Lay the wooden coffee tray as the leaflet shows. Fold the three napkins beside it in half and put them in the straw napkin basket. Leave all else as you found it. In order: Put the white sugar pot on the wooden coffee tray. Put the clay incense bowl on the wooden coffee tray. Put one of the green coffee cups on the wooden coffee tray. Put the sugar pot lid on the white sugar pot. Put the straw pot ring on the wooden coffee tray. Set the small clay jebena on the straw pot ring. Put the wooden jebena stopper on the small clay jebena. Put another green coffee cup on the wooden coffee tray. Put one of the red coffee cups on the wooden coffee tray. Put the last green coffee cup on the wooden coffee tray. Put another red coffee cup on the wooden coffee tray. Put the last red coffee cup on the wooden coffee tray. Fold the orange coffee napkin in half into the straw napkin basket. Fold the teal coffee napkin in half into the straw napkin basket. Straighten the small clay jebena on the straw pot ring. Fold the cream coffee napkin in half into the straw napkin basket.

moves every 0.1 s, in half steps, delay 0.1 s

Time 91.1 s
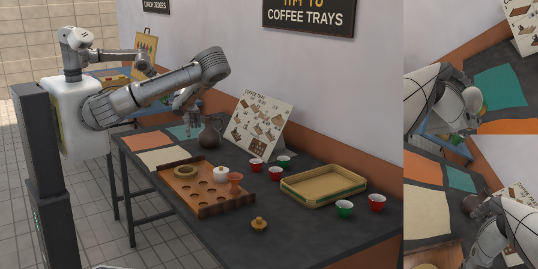C521 R482658683501600499521500598104t509490633i525612635m506612635r489613632e507564586 L440646787501600500431500428049t513483634i526418635m506417635r489453560e335584764

R527458575500488500500e463446567
R529464579502488499500e458454575
R527474582502488499500 Lt501491499m501505499
R528482583502490499500
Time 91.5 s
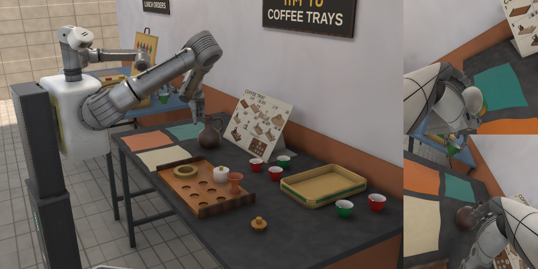C521 R488649700500600499512501599104t509490633i525612635m506612635r489613632e499553599 L440646787501600500431500428049t513483634i526418635m506417635r489453560e335584764

R529490585502492499500e446484596
R529498585501492497500e476528580
R527502586501492497500e508570561
R528506583500492500500e519594551
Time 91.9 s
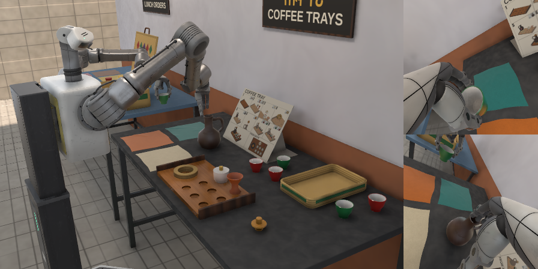C521 R494647719500600500505500600104t509490633i525612635m506612635r488613632e489550617 L440646787501600500431501428049t513483634i526418635m507417635r489453560e335584764

R529506581500492500500
R524506570500494500500
R517506558501494497500
R511504540501496497500
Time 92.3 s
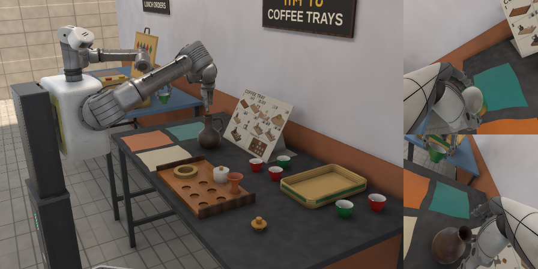C521 R499648736499600499499501600104t509490633i525612635m506612635r489613632e492568628 L440646787500600500431500428049t513483634i526418635m507417635r489453560e335584764

R509502527
R506500511500500500500
hold
hold
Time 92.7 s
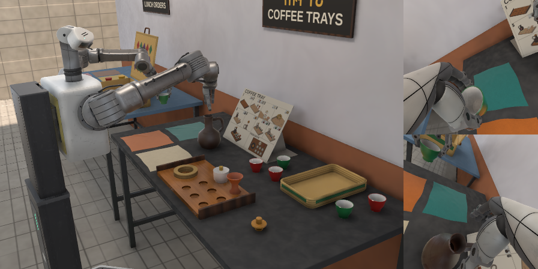C521 R501649744500600499497501600104t509490633i525612635m506612635r489613632e490576634 L440646787501600500431501428049t513483634i526418635m507417635r489453560e335584764

R499500496502500499500
hold
hold
hold
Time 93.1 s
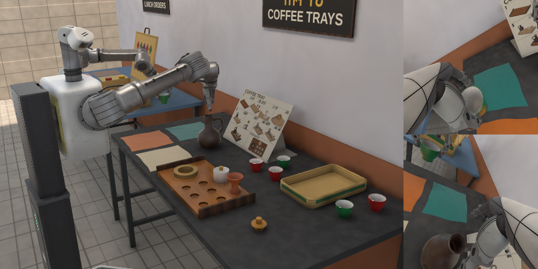C521 R501649744500600500497500600104t509490633i525612635m506612635r489613632e490576634 L440646787501600500431500428049t513483634i526418635m507417635r489453560e335584764

Rr500499500
Rr499479500
Ri501500500m500501500r499445484
Rr500437457
Rr501456443
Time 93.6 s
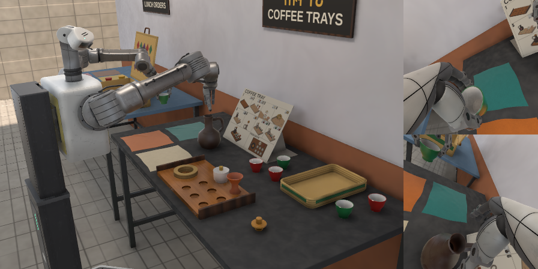C521 R501649744500600500497500600104t509490633i525612635m506612635r487587630e490576634 L440646787501600500431500428049t513483634i526418635m507417635r489453560e335584764

Rr502484457
hold
Rr501500494
Rt501505501i500496501m501498500
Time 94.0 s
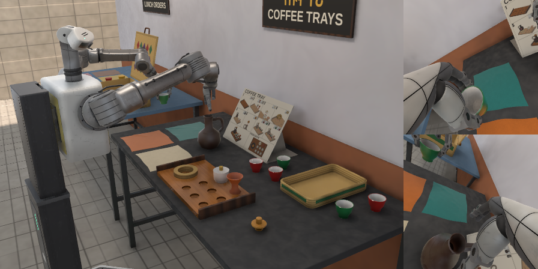C521 R501649744500600500497500600104t509490633i526612635m506613635r489543573e490576634 L440646787501600500431500428049t513483634i526418635m507417635r489453560e335584764

R496502495t501508501i500493501m501494500
R497510497t502511500i500490500m500491500
R499518496t502510500i500489500m500489500
R499524496t501506500i500490500m500489500
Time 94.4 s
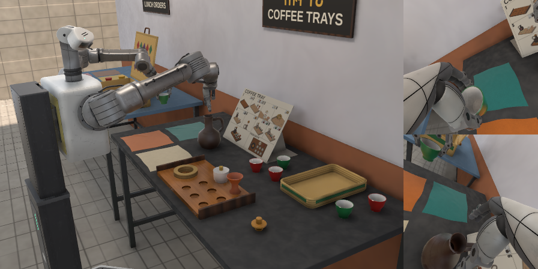C521 R501650744500600500497500600092t510498634i526605636m507607635r490543571e490577634 L440646787501600500431500428049t513483634i526418635m507417635r489453560e335584764

R499528496t501504500i500496500m500495500
R497532497t501504500i500497500m500495500e496524512
R496534495t500504500i500499500m500498500e496524512
R496534495500498500500t500508500i500496500m500495500r500500497e496528512
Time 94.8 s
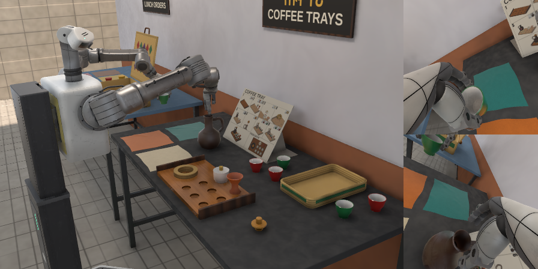C521 R501657744500600500497500600075t511506634i526596636m507598635r490543571e490580635 L440646787501600500431500428049t513483634i526418635m507417635r489453560e335584764

R498532494t500501500i500499500m500498500r499500500
R499532496t500499500r500500501
R499528496
R499524496
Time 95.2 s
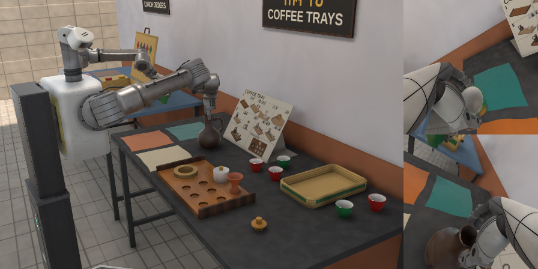C521 R501664744500600500496500600069t512509634i526594636m507594635r489543571e490584636 L440646787501600500431500428049t513483634i526418635m507417635r489453560e335584764

R499516496
R498512494
R498504494
hold
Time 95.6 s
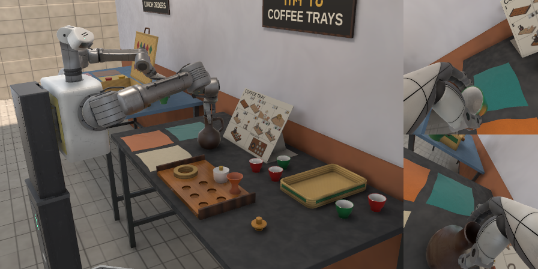C521 R501668744500600500496500600070t512508634i526594636m507594635r490543571e490587636 L440646787501600500431500428049t513483634i526418635m507417635r489453560e335584764

hold
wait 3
R496496495
hold
hold
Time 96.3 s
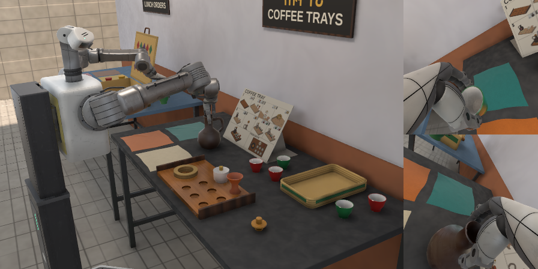C521 R501669744500600500496500600070t512508634i526594636m507594635r490543571e490587636 L440646787501600500431500428049t513483634i526418635m507417635r489453560e335584764

hold
Rt501504500i500497500m500497500
Rt501505500i500496500m500495500
Rt501505500i500496500
Rt501505500i500495500m500495500
Rt501504500i500495500m500495500
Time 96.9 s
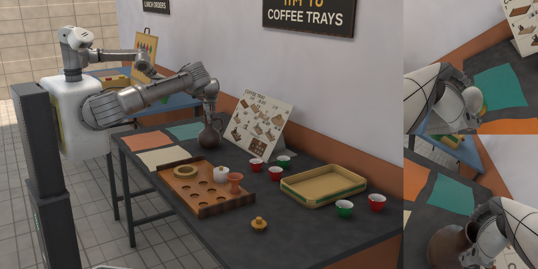C521 R501669744500600500496500600061t512513634i526590636m507590635r490543571e490587636 L440646787501600500431500428049t513483634i526418635m507417635r489453560e335584764

R499498496t501504500i500495500m500495500
Rt501504500i500495500m500495500
Rt501504500i500495500m500495500
Ri500495500m500495500
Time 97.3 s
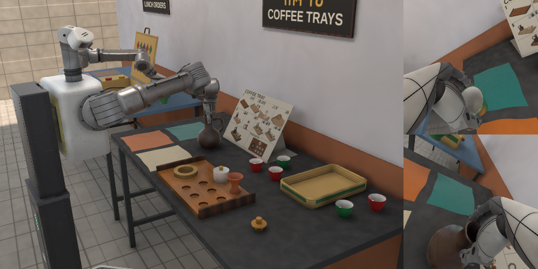C521 R501669744500600500496500600050t513518634i526584636m507583635r490543571e490587636 L440646787501600500431500428049t513483634i526418635m507417635r489453560e335584764

Rt501503500i500494500m500495500
Rt500503500i500494500m500495500
Rt501503500i500494500m500495500
Rt500503501i500494500m500499500
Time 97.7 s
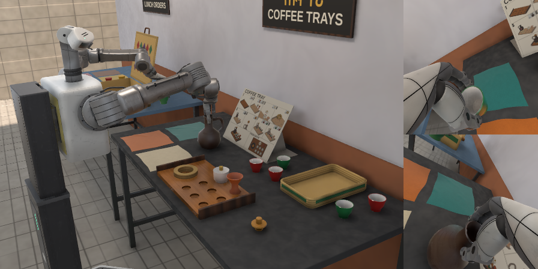C521 R501669744500600500496500600040t514521634i526577636m507578635r490543571e490587636 L440646787501600500431500428049t513483634i526418635m507417635r489453560e335584764

Rt501503501i500494500m500501500
Rt500501500i500498500m500499500
Rt500509498i499495498m500495498r500500498
Rt501517496i499491497m500491497r500500497 Lt503490499
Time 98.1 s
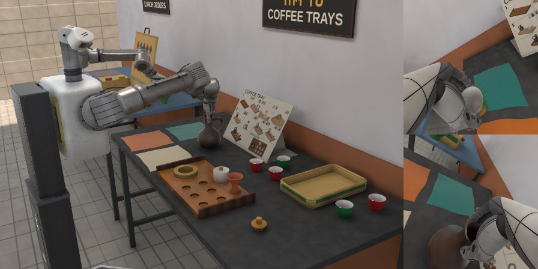C521 R501668744500600500496500600037t514522634i526574636m507577635r490543571e490587636 L440646787501600500431500428049t513483634i526418635m507417635r489453560e335584764

Rt501515497m500492498r500500497
Rt501516497i499490498m500491498r500500497
Rt501516496r500500497
Rt501516496r500500497
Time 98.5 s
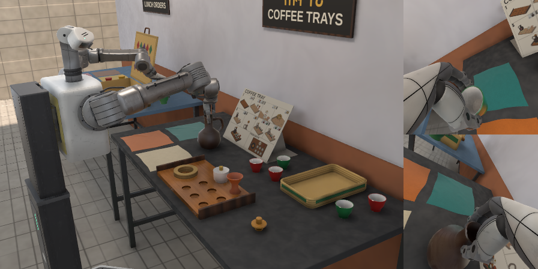C521 R501669744500600500496500600034t514524634i526573635m507575635r490543568e490587636 L440646787501600500431500428049t513483634i526418635m507417635r489453560e335584764

Rt501517496r500500497
Rt501516497r500501497
Rt501516497r500501497
Rt501516497r500501497 Lt503490499
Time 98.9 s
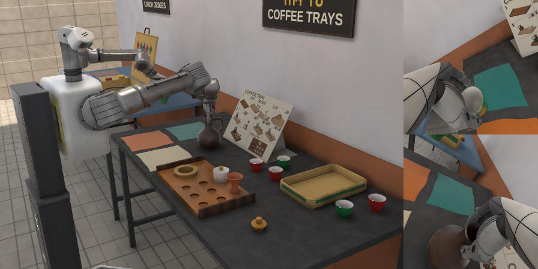C521 R501669744500600500496500600034t514524634i526573636m507575635r490544564e490587636 L440646787501600500431500428049t513483634i526418635m507417635r489453560e335584764

R498494494t501518496 Lt503490499
R498490494t501519495i498490497r499501498 Lt503490499
R498484494t501519495m499491497 Lt503490499
R496474495t502521495i498489497m499490497r500502499 Lt503490499
